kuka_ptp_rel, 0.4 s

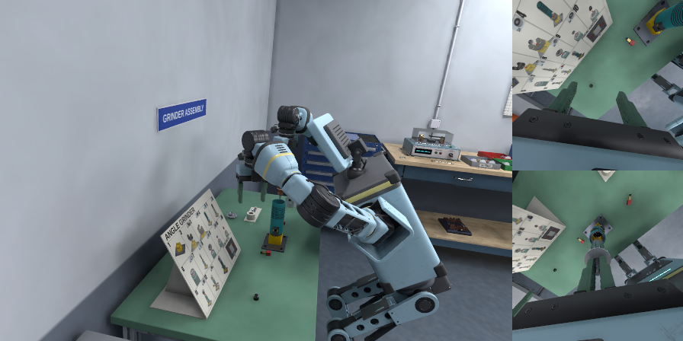R joints 167 0 -90 64 -50 107 101, 447 39 374, 0 0 -100, -51 -86 0, 9. L joints 158 45 -92 82 -69 115 -20, 522 311 314, -1 1 -100, -87 -49 0, 72. Torso joints 291. Base. Camera 328 1367 755, 17 -94 -30, -98 -19 7

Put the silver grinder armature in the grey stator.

R: PTP_REL {A1 -2.46, A2 1.93, A3 -0.97, A4 6.50, A5 -1.27, A6 -4.38, A7 2.45}
R: GRIP(0.0)
